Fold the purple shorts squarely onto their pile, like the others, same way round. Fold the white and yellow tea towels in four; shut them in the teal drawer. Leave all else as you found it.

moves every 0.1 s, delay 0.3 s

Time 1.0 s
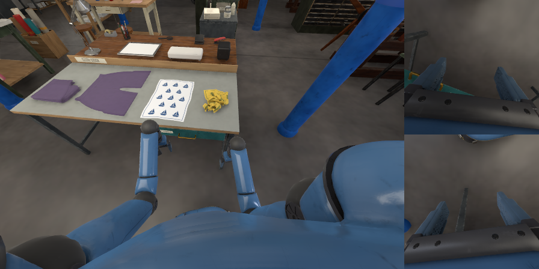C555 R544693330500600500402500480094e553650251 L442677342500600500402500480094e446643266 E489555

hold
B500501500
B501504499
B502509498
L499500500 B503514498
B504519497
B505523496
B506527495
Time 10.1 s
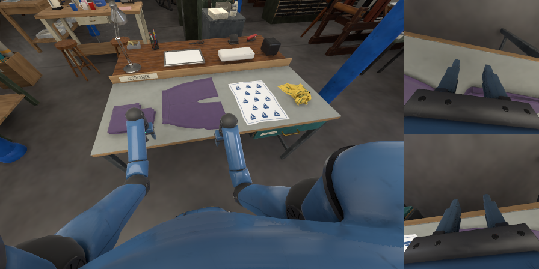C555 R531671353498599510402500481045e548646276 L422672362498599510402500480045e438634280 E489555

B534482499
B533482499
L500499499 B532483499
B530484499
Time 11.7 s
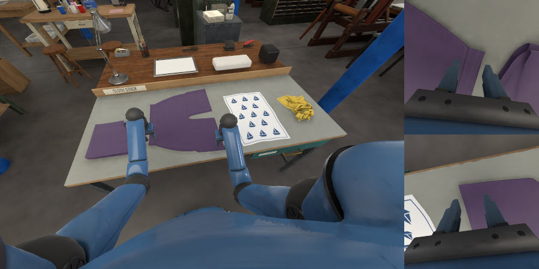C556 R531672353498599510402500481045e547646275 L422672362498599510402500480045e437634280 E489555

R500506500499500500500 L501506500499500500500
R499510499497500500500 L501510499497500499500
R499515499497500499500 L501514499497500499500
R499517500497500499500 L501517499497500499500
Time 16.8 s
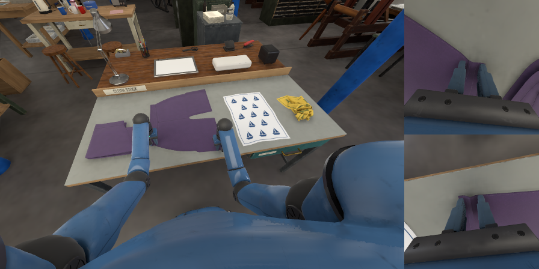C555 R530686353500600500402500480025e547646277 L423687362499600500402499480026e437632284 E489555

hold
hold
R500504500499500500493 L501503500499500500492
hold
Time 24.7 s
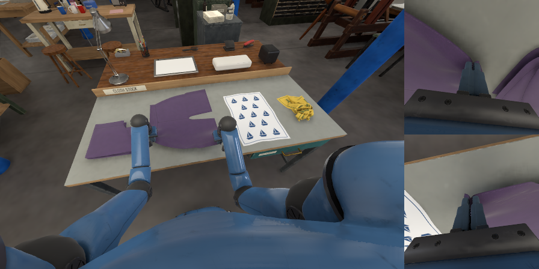C555 R528669356495597523402500480007e548647272 L425676364496598521402500481003e440638275 E489555

R497476514508500501500 L499486508507500501500
R497476516508501501500 L498486509507500501500
R497477517508500502500 L497486510507499502500
R497478518507500502500 L497487511507499502500
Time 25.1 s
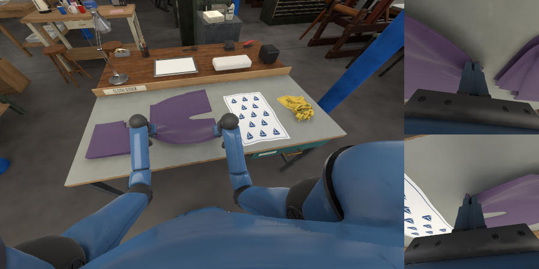C555 R526659360492593536402500480004e547647274 L425671367493594533402500481003e441639272 E489555

R497478519507500501500 L498487512506500501500
R497479520506500501500 L498487512505500501500
R496480521505500501500 L497488512504500501500
R496481522504500501500 L497488513504500501500
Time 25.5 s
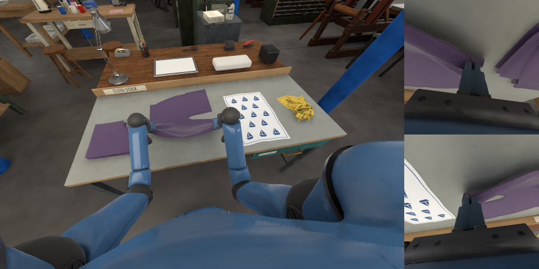C555 R525647368490587548402499481004e546645279 L424664372491590543402500480003e441639272 E489555

R495481523504500501500 L497489514504500501500
R495482524504500500500 L497490515503500501500
R496483524503500500500 L497489515503500500500
R495484525502500501500 L497490515502500500500
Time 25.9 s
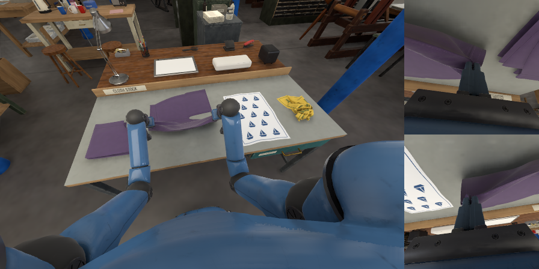C555 R523638378489583554402500480004e544642288 L423658377490586549402500480003e440638275 E489555

R495485526502500501500 L497491515502500501500
R495486527502501500500 L497492516
R495488527502501500500 L497492516501500500500
R495490527502500500500 L497494516501500500500
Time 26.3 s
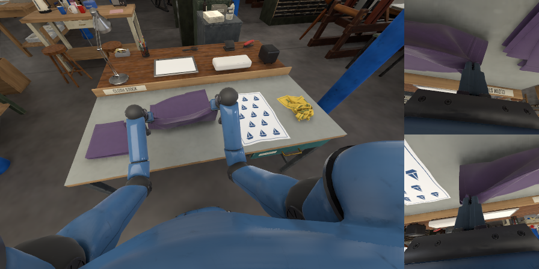C555 R521631389488581558402500480004e542637297 L421654384489584553402500480003e439635280 E489555

R495491528 L496495516
R494491528 L496494517
R494492528 L497495517
R494493529 L497496517
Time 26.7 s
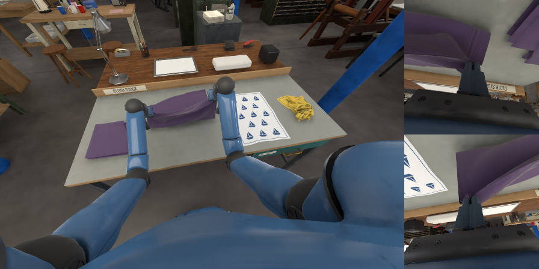C555 R519626400488580559402500481004e540630306 L420651391489583554402500480003e438630286 E489555

R495494530 L496497517
R495496529 L496497518501500500500
R494498529 L497498518
R494500529 L497499517
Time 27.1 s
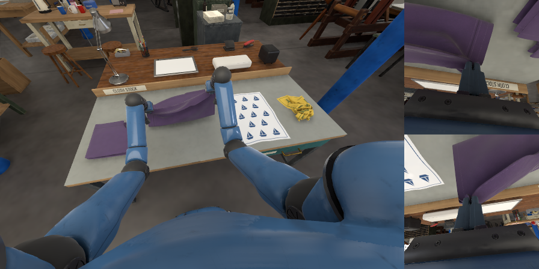C555 R516623413488580560402500481004e538622316 L419649398489583554402500480003e437625292 E489555

R494501529 L496500517
R495502529 L496501517
R495502528 L496501516
R495502524 L497501514
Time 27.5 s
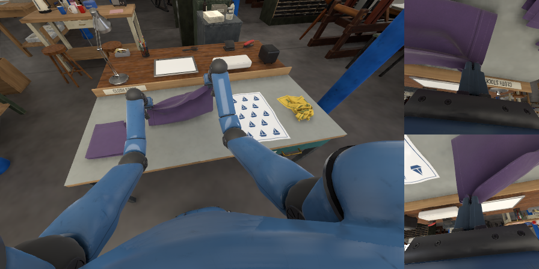C555 R513622428488580559402500481004e536612324 L417649408489583555402500480003e436618299 E489555

R496502518 L498501511
R498502511 L499501507
R499501506 L499500504
R499500503
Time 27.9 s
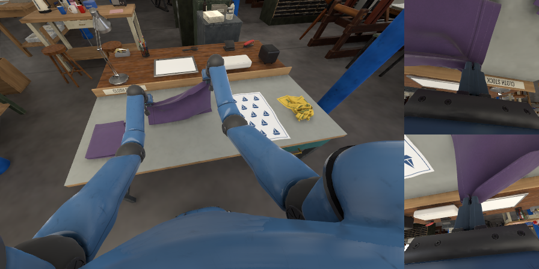C556 R511623440488580560402500481004e535600331 L415650415489583555402500480003e435610304 E489555

hold
hold
hold
hold
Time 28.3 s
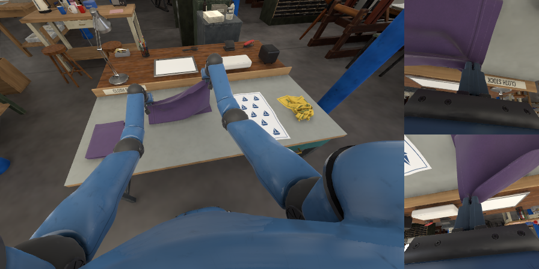C555 R510624444488579560402500481004e534595333 L415650417489583555402500480003e434607306 E489555

hold
hold
hold
R501499499 L501499499
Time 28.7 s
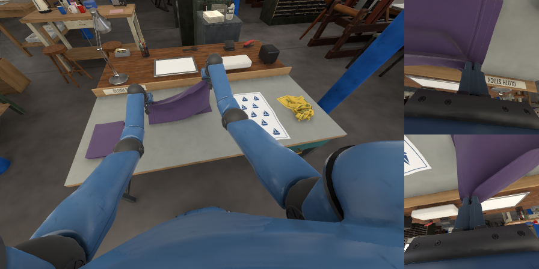C555 R510624444488579560402500481004e534595333 L415650417489583555402500480003e434607306 E489555

R502499498 L502499499 B501500501
R504499497 L503499498 B502499502
R505500496500501500500 L504499498500501500500 B504499503
R506500495 L505500498 B505498504
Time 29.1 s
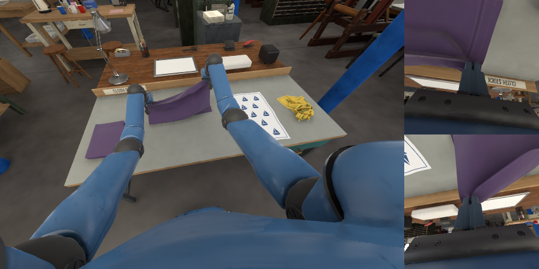C555 R510624444488579560402500481004e534595333 L415650417489583555402500480003e434608306 E489555

R508500493500501500500 L506500497500501500500 B506498506
R509500492 L507501496500501500500 B507498507
R510500490500502500500 L508500495500502500500 B508497507
R511499490 L509499495 B509497507
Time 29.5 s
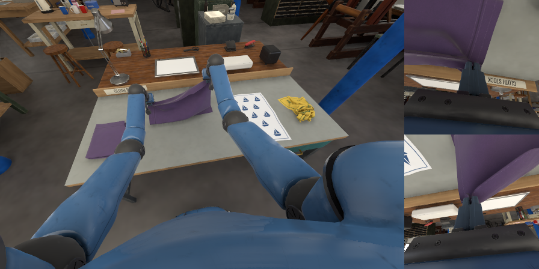C555 R512624442489579560402500482004e535598332 L417650417490583555402500481003e435609306 E489555

R513500489500502500500 L511499494500502500500 B510497509
R513500488500502500500 L512500494 B511496510
R513500486500502500500 L512500493500502500500 B511496510
R515500485500503500500 L513500493500502500500 B512496510
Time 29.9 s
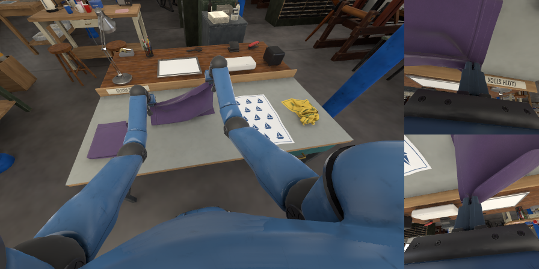C555 R516624439490579560401500483004e537604330 L420650415491583555401500483003e437612304 E489555

R516499484500503500500 L513499492500502500500 B513496511
R515499484500502500500 L514499491500503500500 B514495513
R516500483500502500500 L515500491500503500500 B514495513
R516500482500503500500 L515500491500502500500 B515495513
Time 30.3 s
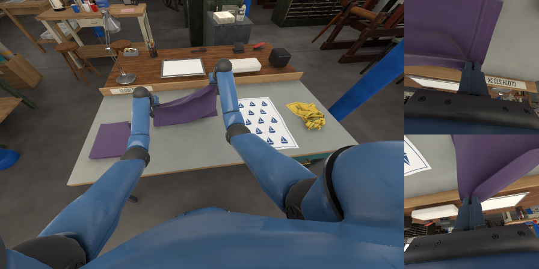C556 R521624433491579561401500486004e539611326 L425650412493583555401500486003e439616301 E489555

R517499482500503500500 L515499491500502501500 B516495513
R517499481500503500500 L515499490500503501500 B516495514
R517500481500503500500 L515500490500503500500 B515495514
R516500480500503500500 L515500490500503500500 B515495514
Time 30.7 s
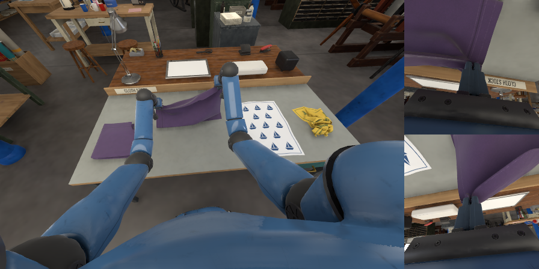C555 R529624425494579561400500491004e543618320 L432650408495583556400500490003e442620297 E489555

R516499480500503500500 L515500489500503500500 B516495513
R516499480500503500500 L515499489500503500500 B516494513
R516500480499503499500 L514500489500503500500 B515494513
R516500481499503499500 L514500490500502500500 B515495514
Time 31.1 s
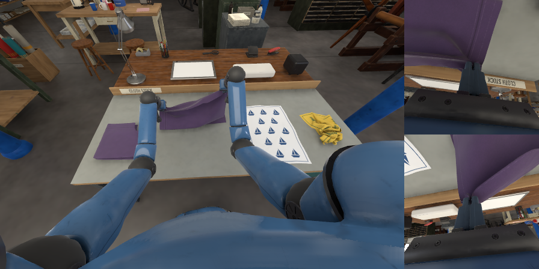C556 R537624416497579561400499495004e546624315 L439650403497583556400500495003e444624294 E489555

R515499481500502500500 L514499489500502500500 B515496513
R513499480500502500500 L513499489500503500500 B514495512
R513499481500503500500 L512500490 B514495512
R513500482500503500500 L512499490500502500500 B513496512
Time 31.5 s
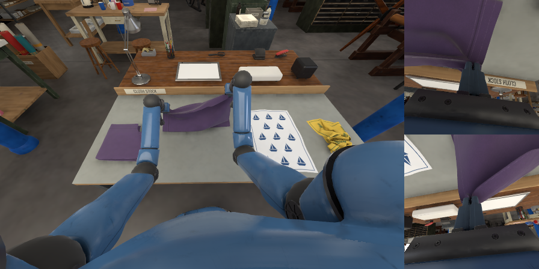C556 R544624407500579561400500500004e548628310 L445650399499583556400500499003e446627290 E489555

R512500484500502500500 L512499490500503500500 B513496511
R511500484500502500500 L510500491 B512496510
R510499485500502500500 L509499492500502500500 B511496510
R509500486500502500500 L509500492 B510497509
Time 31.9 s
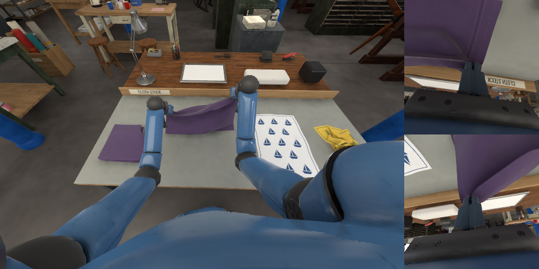C555 R549624400502579561400500503004e551632306 L451650395501583556400500502003e448630287 E489555

R508499487500502500500 L509500492500501500500 B509497508
R507499488 L507499493500501500500 B508497507
R507499490500501500500 L506499494500502500500 B507497506
R506499492 L505499495 B506498505
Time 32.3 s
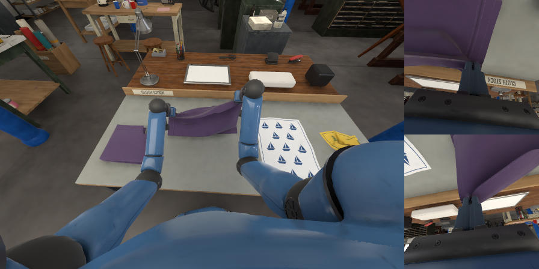C556 R554624392503579561400500506004e553635301 L456650390503583556400500506003e450632284 E489555

R504499493500501500500 L504499496 B505498505
R503499494 L503500497 B504499504
R502499496 L502500498
R501499497 L501499498500501500500 B501500501
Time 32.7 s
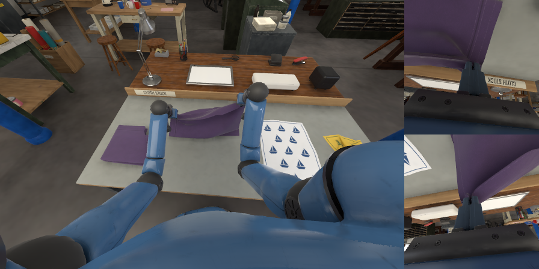C555 R557624389504579561400499508004e554637299 L458650388504583556400500508003e451633282 E489555

R500499498
hold
hold
hold
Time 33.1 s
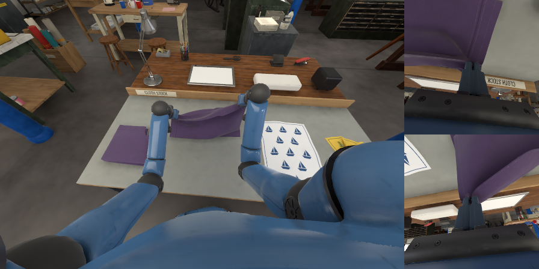C556 R558624386505579561400499508004e554637297 L460650387505583555400500509003e451634282 E489555

hold
hold
hold
hold
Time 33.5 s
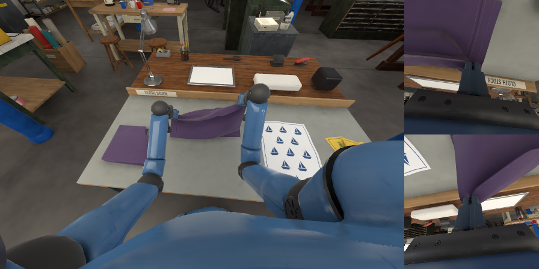C555 R558624386505579561400499508004e554637297 L459650387505583555400500509003e451634282 E489555

hold
hold
hold
hold
R500500499
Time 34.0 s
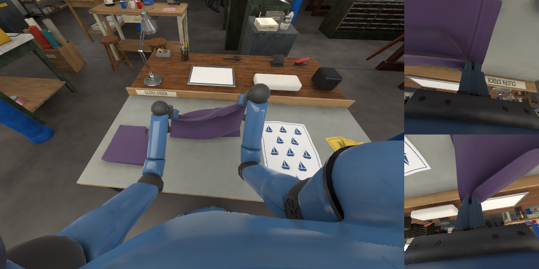C555 R558624386505579561400499508004e554637297 L460650387505583555400500509003e451634282 E489555

R500502499 L500500499
R501504500 L500501500
R501506501 L500502500
R501509501 L500503501
R501511502 L501505501
R501512503 L501505502
